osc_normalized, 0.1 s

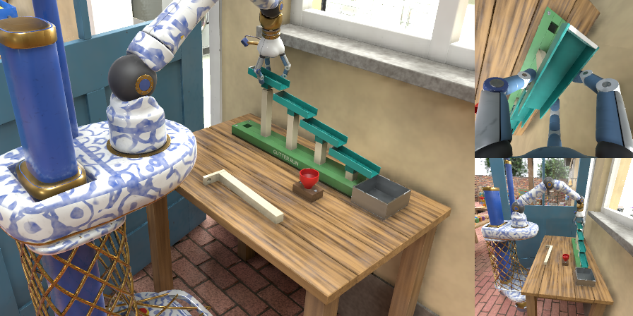R 657 144 261, 16 12 -98, 99 -1 16, 59, tips 0 -40 147, 31 20 146, -30 20 146. Base. Camera -445 -968 800, 57 66 -48, 76 -65 1

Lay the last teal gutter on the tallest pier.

[0.000, 0.000, -0.007, 0.000, 0.000, 0.000, 0.37, 0.000, -0.029, 0.001, 0.027, 0.014, 0.000, -0.023, 0.011, -0.001, 0.000, 0.000, 0.000]
